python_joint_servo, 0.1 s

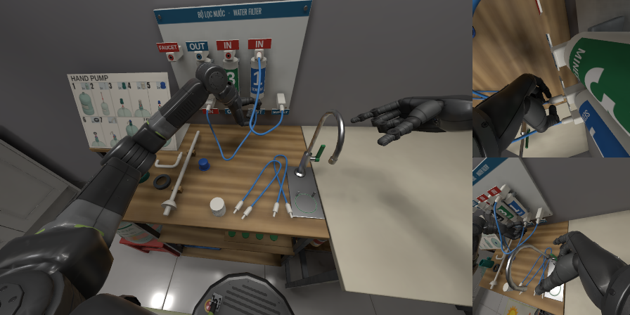R joints -39 121 52 102 -33 41 -145, 525 -157 245, -28 81 -52, 95 15 -28, 72, tips 15 -12 123, 15 106 124, 6 44 74, -10 40 66, -21 39 60. L joints 79 33 -48 84 75 -81 161, 676 115 150, 53 -79 -30, 11 -28 95, 8, tips 17 -31 106, 18 -63 108, 7 -43 73, -10 -40 64, -22 -40 57. Torso joints 182. Base. Head 18 39. Camera 176 26 481, 61 24 -75, 30 -95 -6
right.servo_j([-0.673, 2.111, 0.907, 1.776, -0.572, 0.717, -2.537])
right.gripper.move(0.072)
right.move_thumb(0.015, -0.012, 0.123)
right.move_index(0.015, 0.106, 0.124)
right.move_middle(0.006, 0.044, 0.074)
right.move_ring(-0.010, 0.040, 0.066)
right.move_little(-0.021, 0.039, 0.060)
left.servo_j([1.377, 0.577, -0.841, 1.461, 1.301, -1.407, 2.816])
left.gripper.move(0.008)
left.move_thumb(0.017, -0.031, 0.106)
left.move_index(0.018, -0.063, 0.108)
left.move_middle(0.007, -0.043, 0.073)
left.move_ring(-0.010, -0.040, 0.064)
left.move_little(-0.022, -0.040, 0.057)
torso.move(0.182)
base.move(0.000, 0.000, 0.000)
head.move(0.312, 0.681)

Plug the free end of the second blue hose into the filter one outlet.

right.move_index(0.016, 0.106, 0.124)
right.move_middle(0.006, 0.043, 0.074)
right.move_little(-0.022, 0.039, 0.060)
left.servo_j([1.373, 0.580, -0.840, 1.473, 1.301, -1.408, 2.824])
left.move_middle(0.007, -0.043, 0.075)
left.move_ring(-0.010, -0.040, 0.066)
left.move_little(-0.021, -0.040, 0.059)
